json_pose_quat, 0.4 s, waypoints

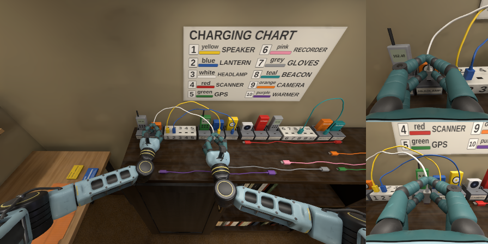R 530 -128 111, 100 0 0, 0 -100 0, 0, tips 19 -3 131, 19 6 132, -19 13 131, -19 -14 130. L 624 142 76, 100 -2 1, -1 -100 -4, 0, tips 19 2 131, 19 -7 132, -19 -6 130, -19 16 130. Base. Head 0 43. Camera 128 -1 577, 73 0 -68, 0 -100 0
{"right": {"position": [0.530, -0.128, 0.111], "rotation": [0.001, -0.707, 0.001, -0.708], "gripper": 0.000, "thumb": [0.019, -0.003, 0.131], "index": [0.019, 0.006, 0.132], "middle": [-0.019, 0.013, 0.131], "ring": [-0.019, -0.014, 0.130]}, "left": {"position": [0.624, 0.142, 0.076], "rotation": [0.009, -0.703, 0.020, -0.711], "gripper": 0.000, "thumb": [0.019, 0.002, 0.131], "index": [0.019, -0.007, 0.132], "middle": [-0.019, -0.006, 0.130], "ring": [-0.019, 0.016, 0.130]}, "base": [0.000, 0.000, 0.000], "head": [0.001, 0.750]}

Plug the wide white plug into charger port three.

{"right": {"position": [0.536, -0.128, 0.108], "rotation": [0.004, -0.708, -0.002, -0.706], "thumb": [0.019, 0.025, 0.111], "index": [0.019, -0.036, 0.096], "middle": [-0.019, -0.027, 0.101], "ring": [-0.019, 0.025, 0.103]}, "left": {"position": [0.627, 0.143, 0.079], "rotation": [0.008, -0.707, 0.020, -0.707], "thumb": [0.019, -0.027, 0.110], "index": [0.019, 0.035, 0.098], "middle": [-0.019, 0.030, 0.101], "ring": [-0.019, -0.022, 0.105]}, "head": [0.002, 0.750]}
